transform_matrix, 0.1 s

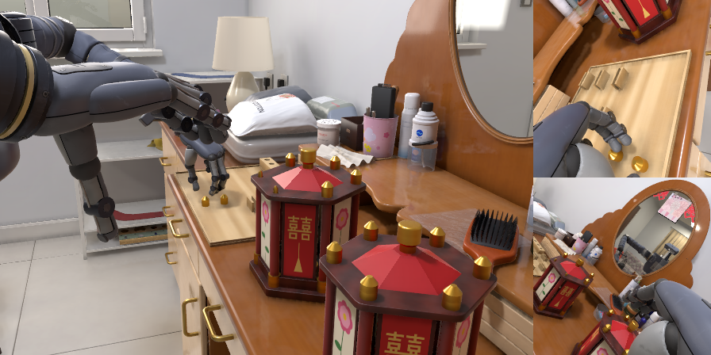R 401 -330 322, 34 37 -86, 58 64 50, 96, tips 15 -12 123, 21 106 124, 4 106 125, -13 107 122, -28 104 102. L 410 382 51, 0 0 -100, -86 52 0, 33, tips 15 -23 124, 23 -70 125, 6 -71 125, -10 -40 66, -21 -39 60. Base. Camera 464 -749 462, 7 94 -32, 100 -7 1
right matrix: -0.743 0.579 0.335 0.401 0.669 0.642 0.374 -0.330 0.002 0.502 -0.865 0.322; gripper: 0.096; thumb: 0.015 -0.012 0.123; index: 0.021 0.106 0.124; middle: 0.004 0.106 0.125; ring: -0.013 0.107 0.122; little: -0.028 0.104 0.102
left matrix: -0.517 -0.856 0.004 0.410 -0.856 0.517 -0.001 0.382 -0.001 -0.004 -1.000 0.051; gripper: 0.033; thumb: 0.015 -0.023 0.124; index: 0.023 -0.070 0.125; middle: 0.006 -0.071 0.125; ring: -0.010 -0.040 0.066; little: -0.021 -0.039 0.060
base: 0.000 0.000 0.000

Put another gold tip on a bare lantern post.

left matrix: -0.516 -0.856 0.004 0.410 -0.856 0.516 -0.002 0.382 -0.001 -0.004 -1.000 0.044; gripper: 0.029; thumb: 0.015 -0.026 0.124; index: 0.023 -0.067 0.125; middle: 0.006 -0.068 0.125
